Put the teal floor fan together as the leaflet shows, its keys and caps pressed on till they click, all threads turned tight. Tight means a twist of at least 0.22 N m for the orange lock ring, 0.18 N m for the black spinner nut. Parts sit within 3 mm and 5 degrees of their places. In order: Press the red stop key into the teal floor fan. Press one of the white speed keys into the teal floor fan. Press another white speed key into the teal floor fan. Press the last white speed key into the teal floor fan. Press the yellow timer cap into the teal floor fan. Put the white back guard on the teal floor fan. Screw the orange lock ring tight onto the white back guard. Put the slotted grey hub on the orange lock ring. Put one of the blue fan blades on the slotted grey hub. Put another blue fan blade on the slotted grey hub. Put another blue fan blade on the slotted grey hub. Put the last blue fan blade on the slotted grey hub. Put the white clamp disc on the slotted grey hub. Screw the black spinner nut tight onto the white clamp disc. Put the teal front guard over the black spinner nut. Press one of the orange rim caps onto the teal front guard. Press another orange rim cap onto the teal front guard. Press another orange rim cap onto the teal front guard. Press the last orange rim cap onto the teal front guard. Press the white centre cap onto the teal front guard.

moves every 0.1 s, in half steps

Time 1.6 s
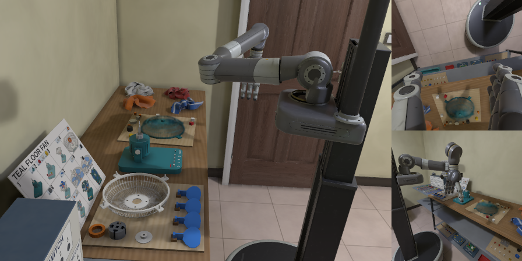C525 R578631660500600500474500404152t500408676i530590678m500590678r470590678e522587583

hold
Ri500503499r500503499
Ri500513494r500513494
Ri500520490r500520490
Ri500527483r500527483
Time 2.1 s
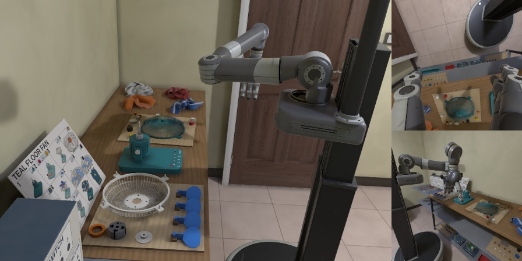C525 R578631660500600500474500404152t500408676i530606671m500590678r470606671e522587583

Ri500521485r500521485
Ri500514489r500514489
Ri500507494r500507494
hold
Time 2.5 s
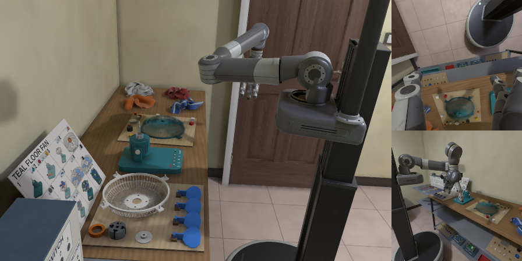C525 R578631660500600500474500404152t500407676i530624658m500590678r470624658e522587583

Rt500501500m500499500
R494498494500492500500t500509500m500491500
R484496482500480500500t500512500m500488500
R468494467500464500500t500511499m500489499
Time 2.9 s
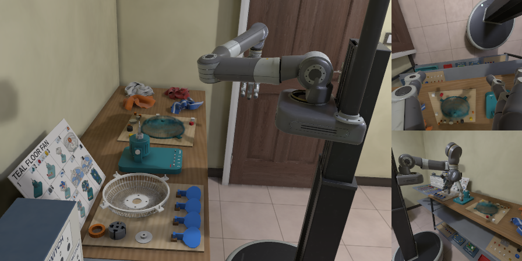C525 R576630657500600500484500401139t500417676i530624657m500579679r470624657e521586580

R454492452500450500500t500509499m500490499
R442488439500438500500t500507500m500489500
R432484430500426500500t500507500m500488500
R428484425499418498500t500507500m500488500e482452390
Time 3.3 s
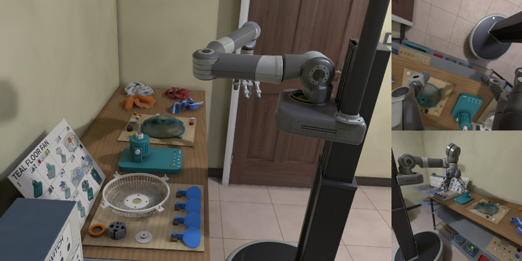C525 R562627643500600501536501407116t500426676i530625657m500566678r470625657e515577561

R428486425497418499500t500507500m500488500e491454391
R433488432497426499500t500508500m500488500
R442488441498436501500t500508500m500488500
R457492453498452501500t500509500m500488500
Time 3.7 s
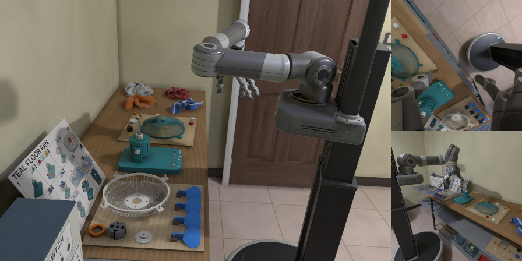C525 R548625629500600500579500439093t500434676i530625657m500551678r470625657e514568538

R470494468500466500500t500509499m500488500
R482496485500480500500t500510499m500488500
R492498494t500510500m500489500
Rt500510500m500495500
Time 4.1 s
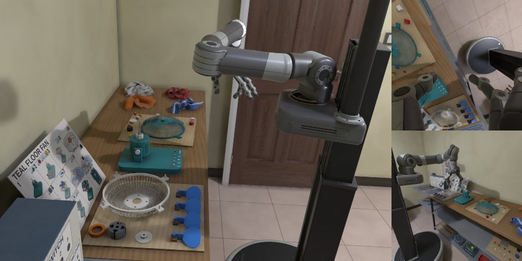C525 R545624625500600501586500450069t500445676i530625657m500537678r470625657e515565531

Rt500511500m500496500
Rt500512500
Rt500512500 B500500499
Rt500501500m500498500 B500500494
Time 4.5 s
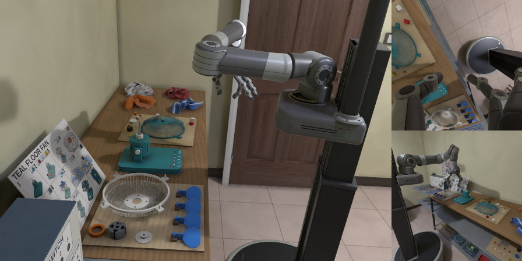C525 R545624625500600500586500449054t500458676i530625657m500535678r470625657e515565531

Rt500506499i500497503m500487497r500497503 B500500486
Rt500505500i500501500m500499500r500501500 B500500477
R503500501t500505500m500503500 B500500468
Rt500503500i500501499r500501499 B500500460
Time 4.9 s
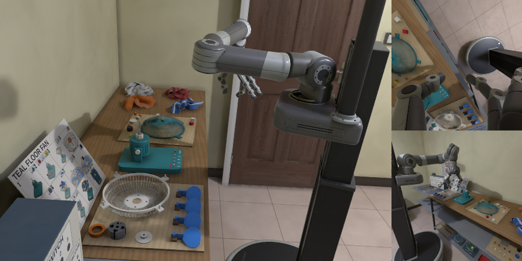C525 R552624632500600500582500442047t500462676i530624657m500533678r470625657e515565539

R501500502t500502500 B500500453
R501500502 B500500446
Ri500502498r500502498 B500500440
B500500434
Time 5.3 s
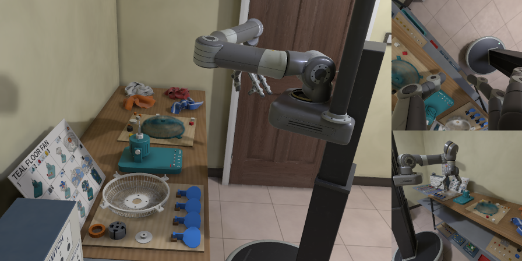C525 R569624643500600500570500429048t500463676i530623659m500534678r470623659e516565557

B500500429
B500500425
R501500502 B500500423
B500500422
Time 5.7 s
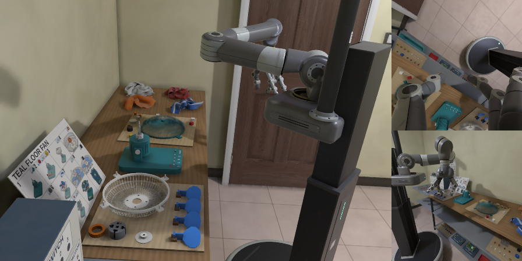C525 R594624654500600500552500415048t500463676i530623659m500534678r470623659e522565582

B500500421
B500500420
B500500421
B500500423
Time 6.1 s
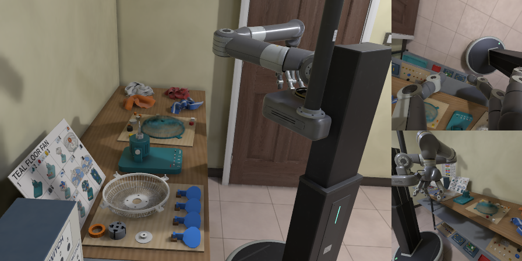C525 R622624658500600500530500404048t500463676i530623659m500534678r470623659e535564606

B500500426
B500500430
B500500436
B500500441
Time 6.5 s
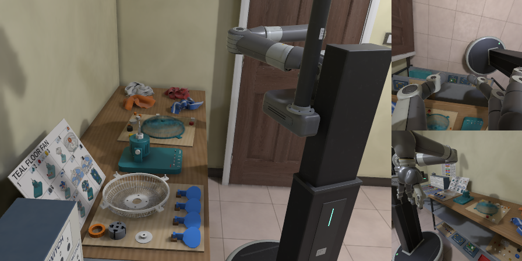C525 R646624656500600500509500400048t500463676i530623659m500534678r470623659e551564624

B500500447
B500500454
R498498500 B500500462
B500500469
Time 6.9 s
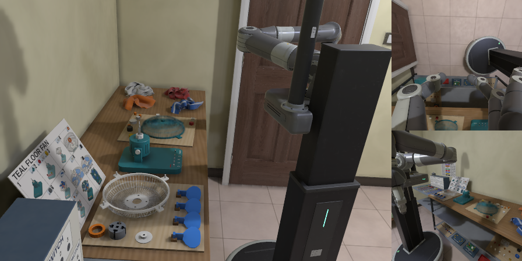C525 R660624653500600500497500400048t500463676i530623659m500534678r470623659e563564634

B500500478
B500500487
R498500500 B501500495
B508500500
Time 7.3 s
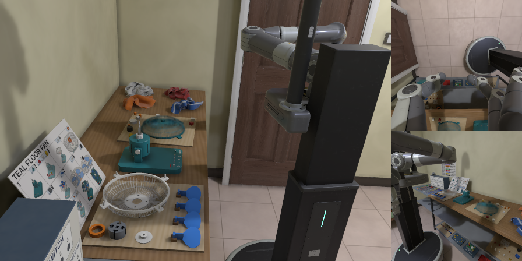C525 R665624651500600500492500400048t500463676i530623659m500534678r470623659e568564637

B520500501
R499502506 B533500500
B544500500
B553500500
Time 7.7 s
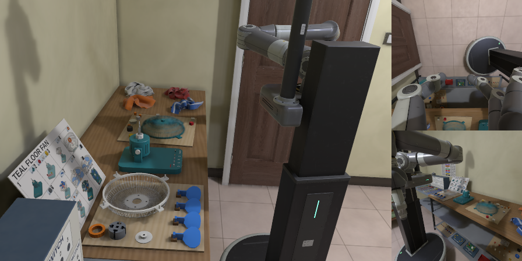C525 R662624667500600501492501400048t500463676i530623659m500534678r470623659e565564650

B558500500
B560500500
B559500500
B555500500
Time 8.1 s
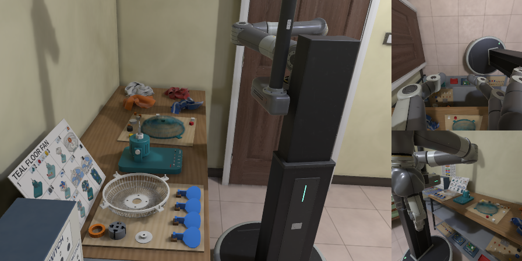C525 R657624693500600500492500400048t500463676i530623659m500534678r470623659e560565676

B548500500
B538500499
B526500499
B513500500
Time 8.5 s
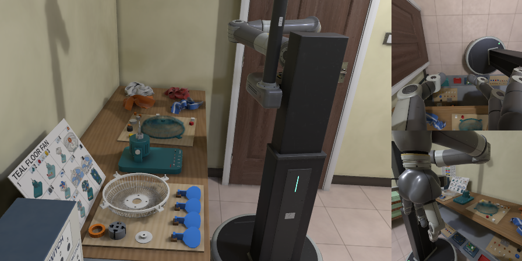C525 R655624708500600500492500400048t500463676i530623659m500534678r470623659e557565693

B504500505
B503500515
B506500529
B509500541
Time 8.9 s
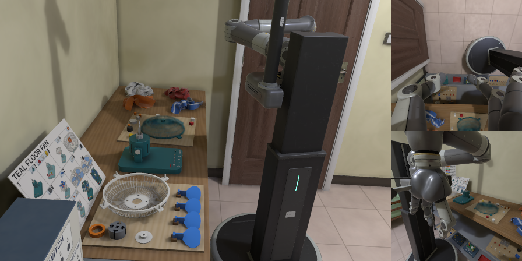C525 R647624712500600500498500400048t500463676i530623659m500534678r470623659e553564693

R498500502 B511501552
R498500500500498500500 B514501561
B516501567
R497500501 B516501571
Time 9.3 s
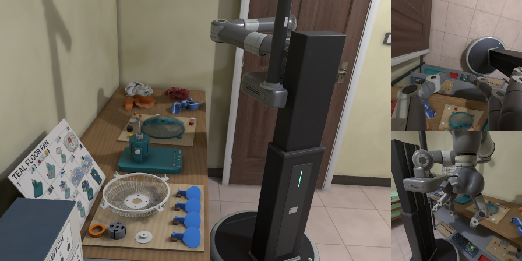C525 R623624723500600500518500402048t500463676i530623659m500534678r470623659e535564686

B516501574
B517501572
B516501569
B514501563
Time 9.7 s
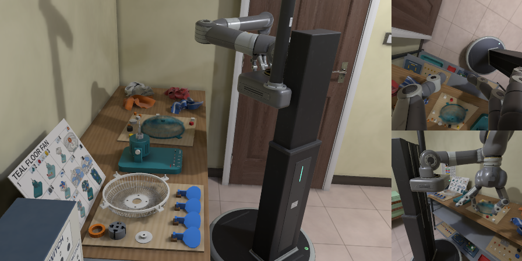C525 R594624728500600500539500408048t500463676i530623659m500534678r470623659e516564672

B512501554
B510501543
B508501532
B505500519
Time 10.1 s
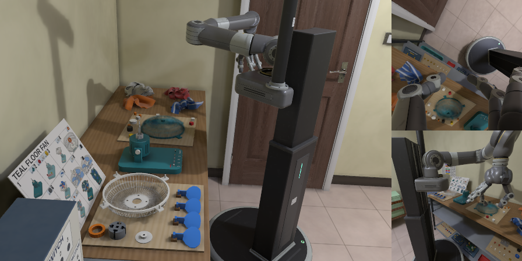C525 R577624729500600500550500414048t500463676i530623659m500534678r470623659e505564662

R503500500
R506500500
hold
hold
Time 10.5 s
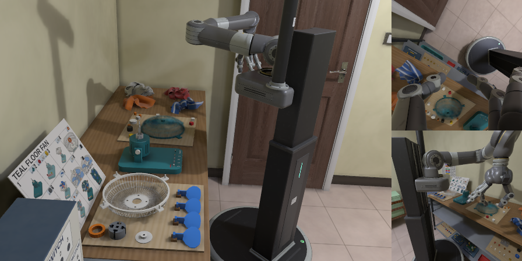C525 R577624729500600500551500414048t500463676i530623659m500534678r470623659e505564662

hold
hold
R487512494500498500500
R471524487500496500500
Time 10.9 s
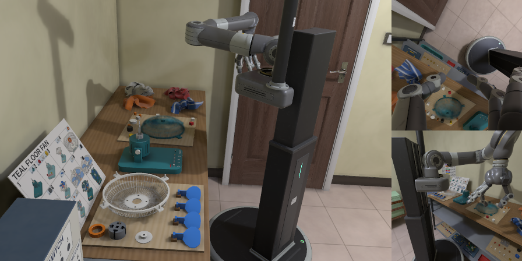C525 R576625728500600500551500414048t500463676i530623659m500534678r470623659e504565661

R451538480499494499500
R438552474499492499500
R423564469499490499500
R414572464497490500500
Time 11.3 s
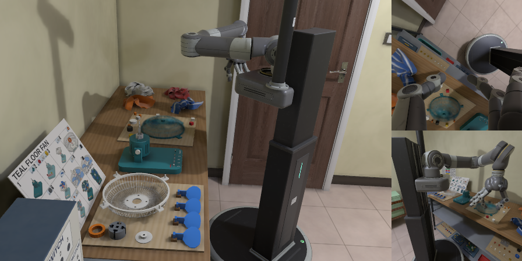C525 R560638722501600499557498418048t500463676i530623659m500534678r470623659e500576647

R409574461499490501500e493578408
R409574461500488500500
R410574463499488499500
R410576463497488500500
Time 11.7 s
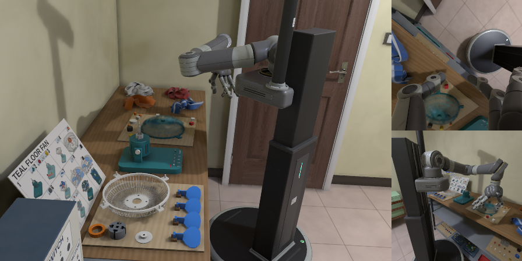C525 R540655713503600498564497423048t500463676i530623659m500535678r470623659e500593626

R410576463499488501500e511522427
R410574463499488501500e505488435
R407574463499490501500e504482445
R410574463499490499500e504482453
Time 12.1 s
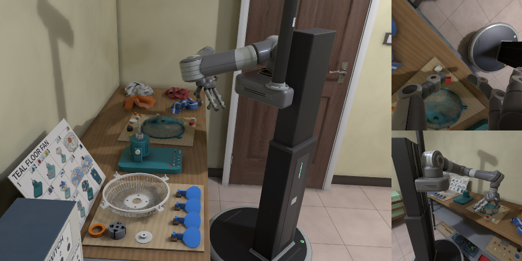C525 R519673705503600497570495429048t500463676i530623659m500535678r470623659e502595611

R420564466500490500500e506492463
R435552471500492500500e503490476
R454538480500494500500e501490487
R467524489500496500500e504504490
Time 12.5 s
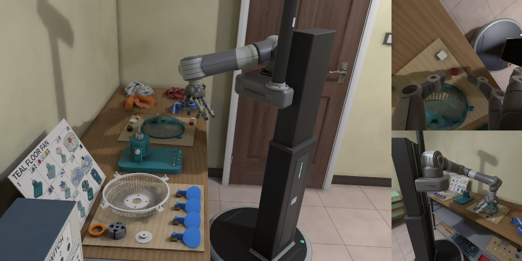C525 R507683699504600496574494433048t500463676i530623659m500535678r470623659e503593605

R484512494
R496502496501498501500
R500498500
hold
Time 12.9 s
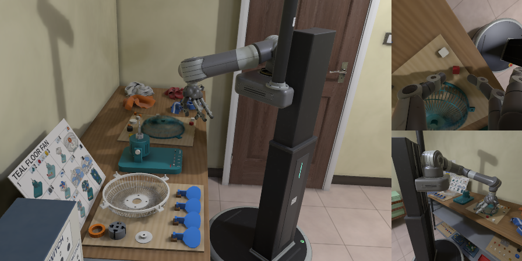C525 R505684698504600497575495434048t500463676i530623659m500535678r470623659e503594604

R501500501
hold
R501510499499502501500t500508500i500502498m500493500r500502498
R501528499499506501500t500512500m500489500e500510506
R501540499500508500500t500512500m500489500e498500509
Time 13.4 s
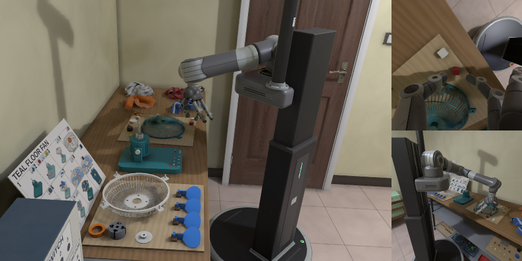C525 R505687698503600496573495432037t500469676i530622659m500529678r470622659e503595605

R500538500t500512500m500489500e496496510
R500526500t500501500m500499500
R500518500t500504499i500501499m500493498r500501499
R500510500t500503500i500503497m500497500r500503497
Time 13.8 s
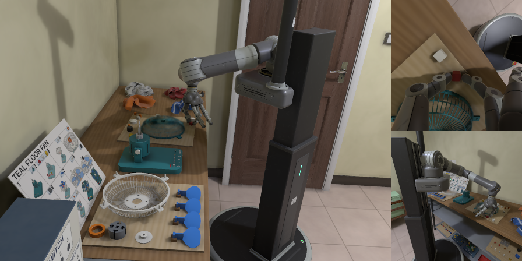C525 R505694698503600496572495431021t500477676i530622660m500521677r470622660e503596606

R500504500t500504500r500503497
Rt500501500m500500501
Rt500505498i500501499m500491497r500501499
Rt500511495i500497502m500482492r500497502
Rt500513494i500493505m500479490r500494505
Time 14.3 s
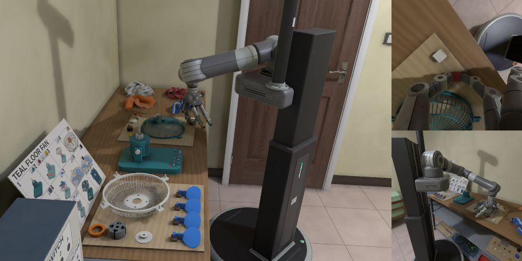C525 R505694698503600496572495431015t500479675i530619662m500518677r470619662e503596606

Ri500493505m500480491r500493505
Rt500513495i500496503m500479491r500495504
Ri500499501r500496503
Rr500494504
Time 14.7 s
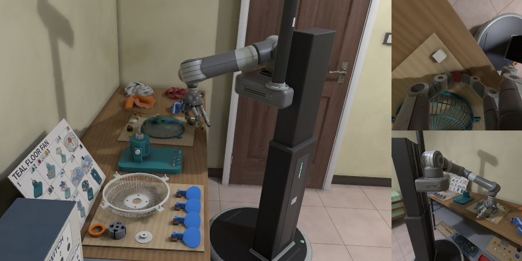C525 R505694698503600496572495431014t500480675i530607671m500517677r470611668e503596606

Ri500501499r500497502
Re496486504
Rr500499501e489462512
Ri500497502e486446519
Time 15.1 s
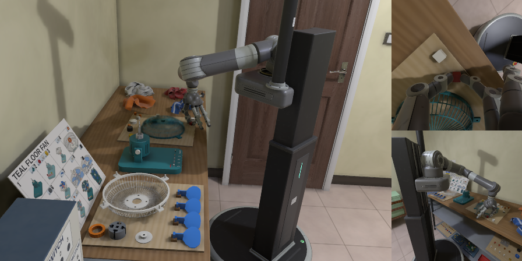C525 R505694698503600496572495431014t500480675i530608670m500517677r470608670e502592608

Ri500495503e486442525
Rr500501499e487438526
Re490440526
Ri500498501r500501499
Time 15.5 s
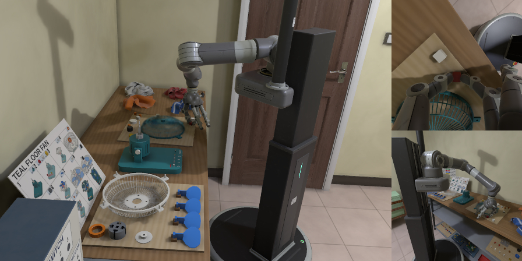C525 R505694698503600496572495431014t500480675i530603673m500517677r470607671e499579613

Ri500498501r500497502
hold
hold
Ri500498501r500499500
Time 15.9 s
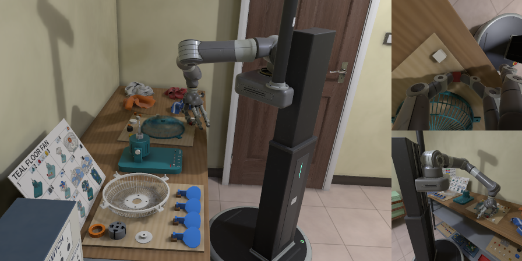C525 R505694698503600496572495431014t500480675i530602674m500517677r470604673e499578614

hold
hold
Ri500498501r500496502
hold
Rr500495502e494394570
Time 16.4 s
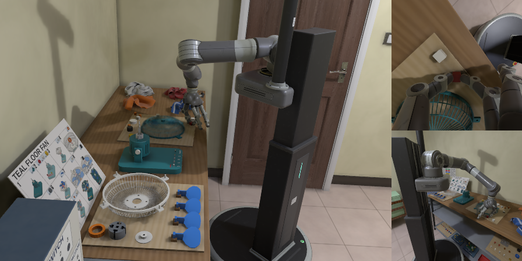C525 R505694698504600497572495431014t500480674i530599675m500517677r470601674e499578614

Re507304651
Rt500513496i500499500r500497501e532318668
Rt500512496m500479492r500496502e537378627
Re529434582
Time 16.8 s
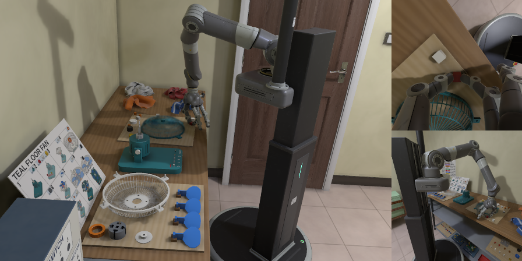C525 R505694698503600497572496431014t500480675i530598675m500518677r470596676e503547641

R497494500t500513495i500497501e518466543
R501484499e511476515
R500470494
R499454480499496499500
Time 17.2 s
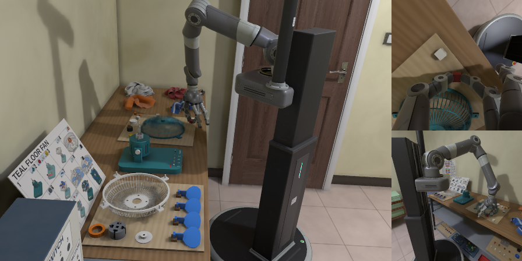C525 R505690697503600496572495431014t500480675i530595676m500518677r470594677e506540645

R495450458499492499500
R488462420500486500500
R482478391500480500500
R482488379500478500500
